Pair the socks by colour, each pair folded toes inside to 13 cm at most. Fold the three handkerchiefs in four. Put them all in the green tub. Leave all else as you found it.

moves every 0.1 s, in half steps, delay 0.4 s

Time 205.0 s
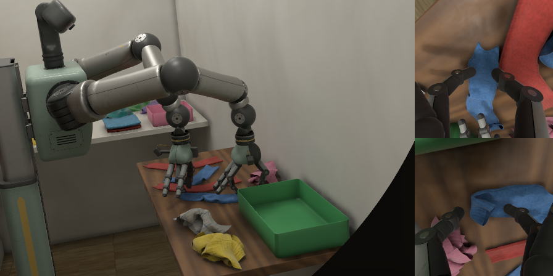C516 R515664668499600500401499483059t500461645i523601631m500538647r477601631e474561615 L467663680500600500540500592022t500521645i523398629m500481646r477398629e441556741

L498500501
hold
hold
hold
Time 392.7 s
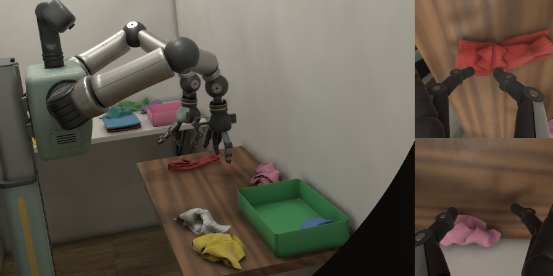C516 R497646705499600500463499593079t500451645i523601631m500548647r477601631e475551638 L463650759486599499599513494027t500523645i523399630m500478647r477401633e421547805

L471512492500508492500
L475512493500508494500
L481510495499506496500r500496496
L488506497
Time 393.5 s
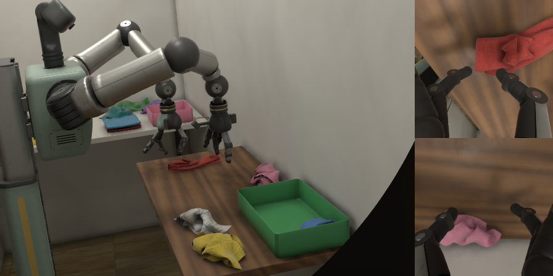C516 R497646705499600501463499593079t500451645i523601631m500548647r477601631e475551638 L451655756499600500598501481035t500528645i523399630m500474647r477402633e416548811

L498508499
L496518499
L496526499500502500500r500496496
L496530499
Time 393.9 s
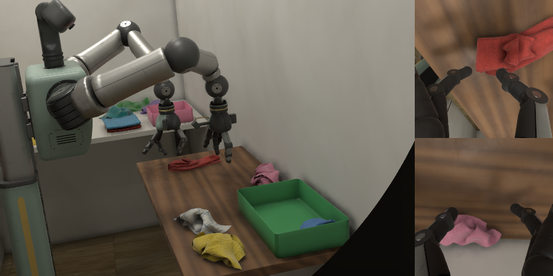C516 R497646705499600501463499593079t500451645i523601631m500548647r477601631e475551638 L451655756500600500598500481036t500528645i523399630m500474647r477402633e416548811

L496534499500502500500
L497532497
L497528497r500496496
L496522499e510512492
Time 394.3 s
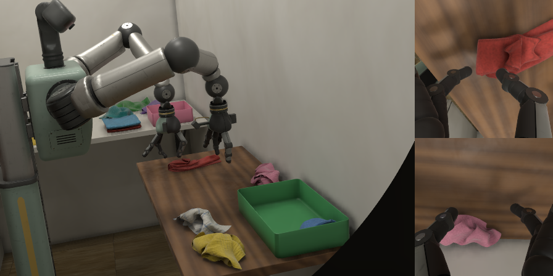C516 R497646705499600501463499593079t500451645i523601631m500548647r477601631e475551638 L451659756500600500598500481036t500528645i523399630m500474647r477402633e418551811

hold
L496502499
Lr500496496
hold
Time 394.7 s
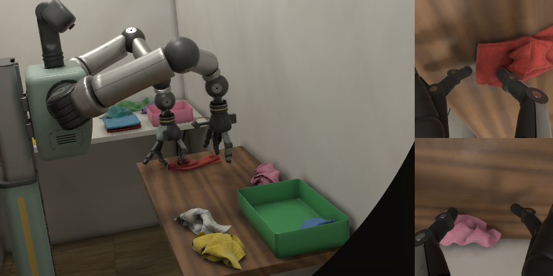C516 R497646705499600501463499593079t500451645i523601631m500548647r477601631e475551638 L450666755500600500598500480035t500528645i523399630m500474647r477402633e420555811

hold
hold
L498504499r500496497
hold
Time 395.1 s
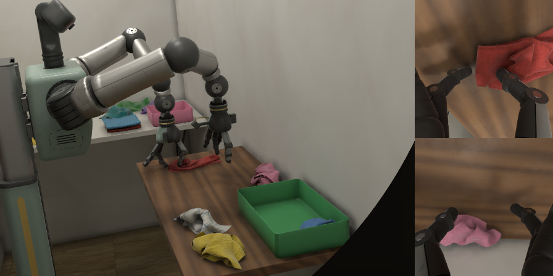C516 R497646705499600501463499593079t500451645i523601631m500548647r477601631e475551638 L450667755500600500598500480035t500528645i523399630m500474647r477403634e420555811

hold
Lr500496496
L496504501
Lr500496497
Lr500497498
L496506499t500499500m500502500r500497497
Lt500497500i500499499m500506499r500500499
L496504501t500499500m500502500r500499499
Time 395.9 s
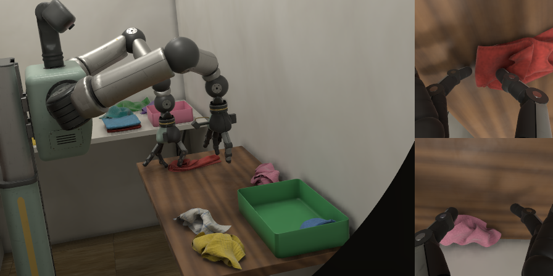C516 R497646705499600501463499593079t500451645i523601631m500548647r477601631e475551638 L450667755501600500598499480035t500527645i523399630m500474647r477399631e420555811

Lm500501499
Lt500496499i500499499m500506498r500498498
Lt500491498i500502502m500513496r500501501
Lt500488497i500505504m500517495r500505504
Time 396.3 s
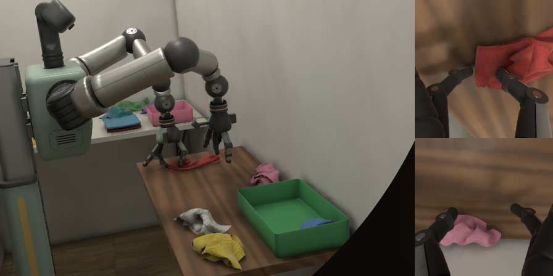C516 R497646705499600501463499593079t500451645i523601631m500548647r477601631e475551638 L450667755501600500598499480031t500526645i523399631m500478647r477401632e420555811

Li500507506r500506505
L496504499t500493499i500507505m500506499r500507505
L496504499t500497500i500507505m500500501r500506504
Lt500499501i500506504m500497502
Lt500500501m500497502r500503502
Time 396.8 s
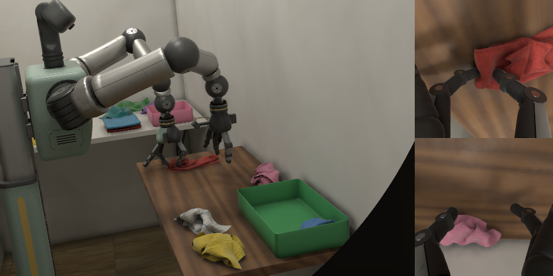C516 R497646705499600501463499593079t500451645i523601631m500548647r477601631e475551638 L450667755501600500598499480010t500519643i523403634m500491642r477404635e420555811

Lt500501502i500501500m500497502r500501501
L496506501t500502502i500496497m500496502r500497498
Lt500503502i500490493m500493502r500492494
L494504498t500505502i500487491m500492502r500492494
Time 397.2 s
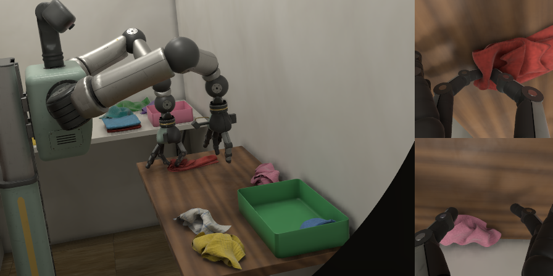C516 R497646705499600501463499593079t500451645i523601631m500548647r477601631e475551638 L450667755501600500598499480009t500517643i523412640m500490644r477411640e420555811

Li500490492m500494501r500491493
Lt500506502r500492494
Lt500504502m500501500
Lm500501500
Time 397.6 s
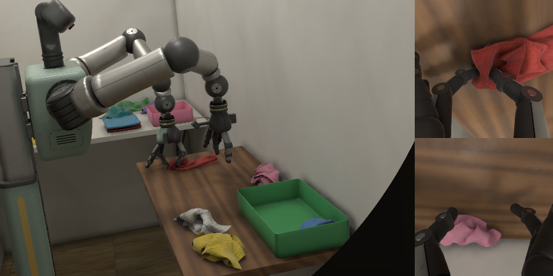C516 R497646705499600501463499593079t500451645i523601631m500548647r477601631e475551638 L450667755501600500598499480016t500517643i523403634m500484646r477405635e420555811

Lt500501501m500504499r500499499
Lt500497500i500502501m500509497r500501501
Lt500494498i500506505m500514495r500505504
L496504499t500491497i500508506m500515494r500507506
Lt500491497i500506505m500512495r500507505
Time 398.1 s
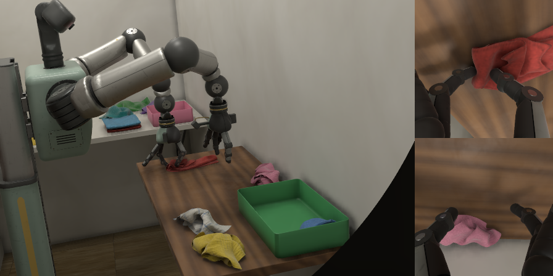C516 R497646705499600501463499593079t500451645i523601631m500548647r477601631e475551638 L450667755501600500598499480018t500518644i523398630m500482647r477399631e420555811

Lt500492498i500504503r500506505
L496504501r500507504
Li500502501r500507504
Lm500510496r500506503
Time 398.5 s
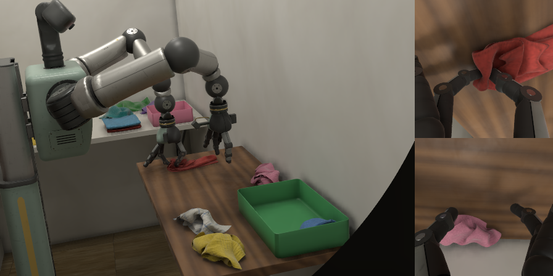C516 R497646705499600501463499593079t500451645i523601631m500548647r477601631e475551638 L450667755501600500598499480004t500514642i523408638m500492643r477404635e420555810

Lr500507504
L494506500t500492498i500503502r500507504
Li500504502r500506503
L494504500m500511496
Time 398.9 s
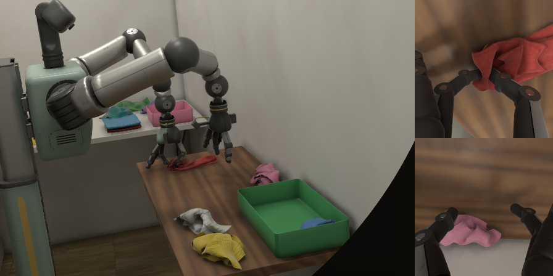C516 R497646705499600501463499593079t500451645i523601631m500548647r477601631e475551638 L450667755501600500598499480004t500514643i523411640m500492643r477413641e420555810

hold
Li500504502r500501500
Lt500491497i500504502m500512495
Li500504502
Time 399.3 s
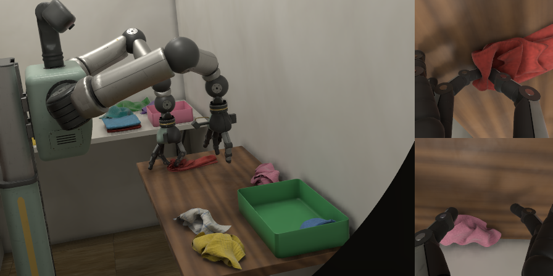C516 R497646705499600501463499593079t500451645i523601631m500548647r477601631e475551638 L450667755501600500598499480004t500513643i523416642m500492644r477421645e420555811

Li500503501
hold
Li500502501
hold
L496504501
L496496501i500501500
L498486499501498502500
L500478500501496502500
L504472499
L508470500500496500500
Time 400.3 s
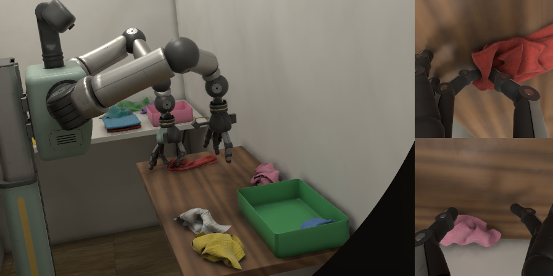C516 R497646705499600501463499593079t500451645i523601631m500548647r477601631e475551638 L450667755501600500598499480004t500513643i523422645m500492644r477422645e420555811

L510470501500494500500
L514470504499490504500
L517470505498486506500
L523470506498482506500
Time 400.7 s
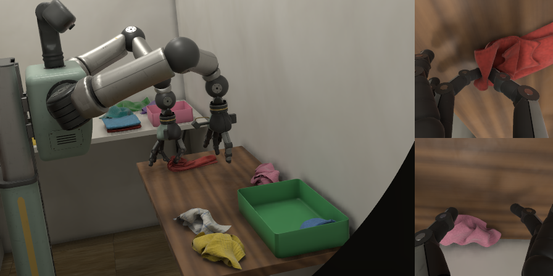C516 R497646705499600500463499593079t500451645i523601631m500548647r477601631e475551638 L451662756499600500598501482004t500513644i523423645m500492644r477422645e419552810

L528472505498482508500
L531476508500480508500t500491497
L533478509500480508500
L537480510499478510500m500513494
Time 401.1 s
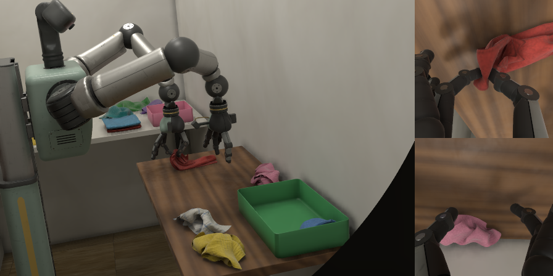C516 R497646705499600501463499593079t500451645i523601631m500548647r477601631e475551638 L455656756497600499600503491004t500513644i523423645m500492645r477422645e418549810

L540484513499476512500
L542490513499476512500t500491496m500514494e525502469
L540494513499478512500
L540498513499480510500
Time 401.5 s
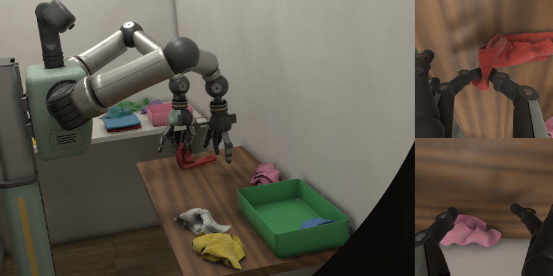C516 R497646705499600501463499593079t500451645i523601631m500548647r477601631e475551638 L463650758489599497599511508004t500513644i523423645m500491645r477422645e421549807

L540504513499480510500
L540510514499480510500
L538514514500482508500
L534516513498484508500
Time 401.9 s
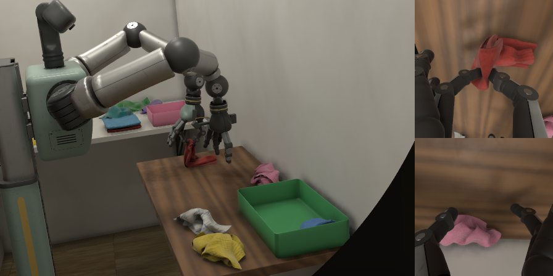C516 R497646705499600500463499593079t500451645i523601631m500548647r477601631e475551638 L471649761481598494595519523003t500513644i523423645m500491645r477422645e426550801

L528516511498484508500
L524518510500486506500
L522522510501490504500
L518524509501490504500
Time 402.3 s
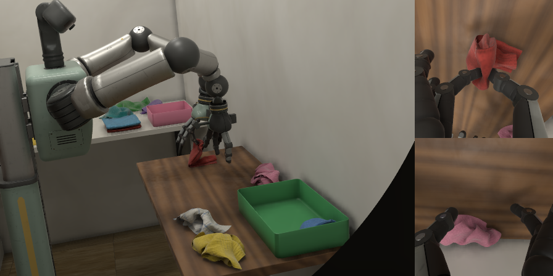C516 R497646705499600501463499593079t500451645i523601631m500548647r477601631e475551638 L481652764475596490589527537003t500513644i523423645m500491645r477422645e432555794

L514524508499490504500
L511524505499492502500
L507522504499492502500
L503512503
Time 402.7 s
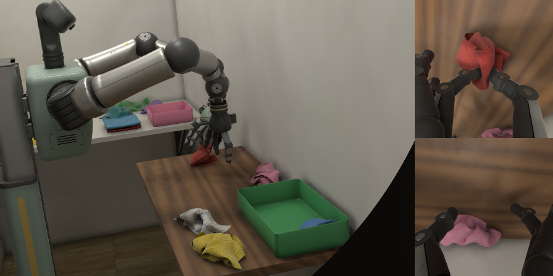C516 R497646705499600501463499593079t500451645i523601631m500548647r477601631e475551638 L486656766472595488584531544003t500513644i523423645m500491645r477422645e437560787

hold
L498498499
hold
hold
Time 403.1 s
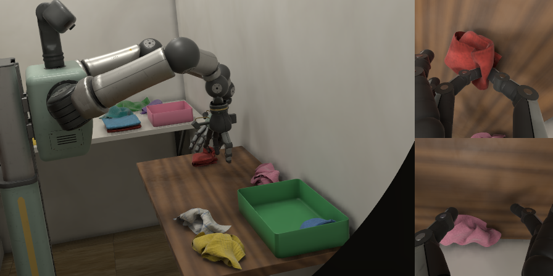C516 R497646705499600501463499593079t500451645i523601631m500548647r477601631e475551638 L489661767470594486581533549003t500512644i523423645m500491645r477422645e439565784

hold
L499500496
L502500494
L502500494
L502500494
Lt500493498i500493497m500510496r500494497
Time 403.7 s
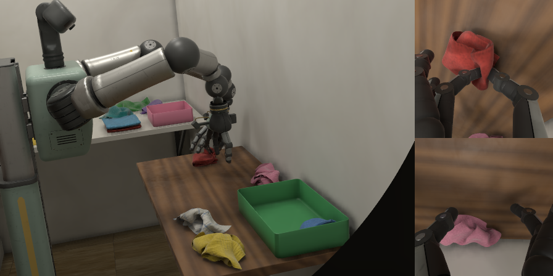C516 R497646705499600501463499593079t500451645i523601631m500548647r477601631e475551638 L489661767470594486581533549003t500512644i523423645m500491645r477422645e439565784

L500498500t500499500i500486492m500501500r500486492
Lt500506501i500482489m500492501r500481489
L500498500t500503501i500484490m500494501r500485491
L500496500t500507501i500490493m500492501r500489491
